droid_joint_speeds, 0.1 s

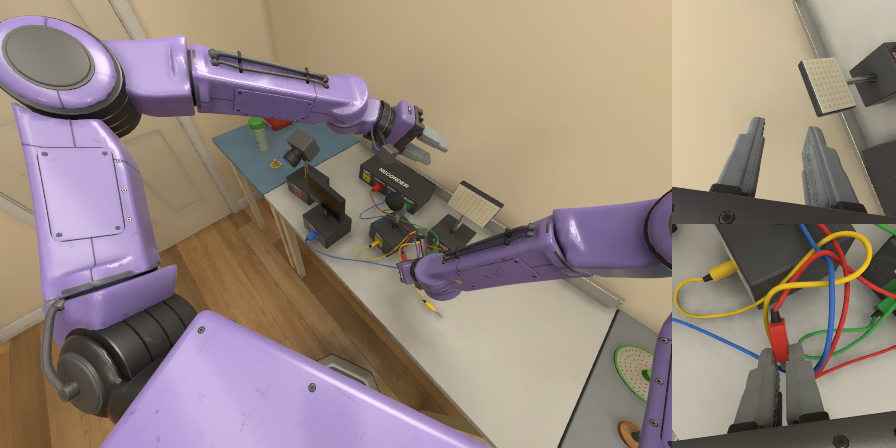R joints 127 -2 26 119 26 30 114, 471 -50 92, 49 20 -85, 56 -82 12, 11. L joints 138 33 45 102 15 -24 15, 566 -4 410, 35 -82 -46, 1 49 -87, 34. Torso joints 824. Base. Camera 118 28 710, 54 22 -81, 38 -92 0

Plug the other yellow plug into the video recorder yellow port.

[0.39, 0.05, -0.07, 0.07, -0.08, -0.48, -0.32, 1.00, -0.10, -0.04, 0.03, -0.09, -0.06, -0.04, -0.12, 0.64, -0.003, 0.000, 0.000, 0.00]
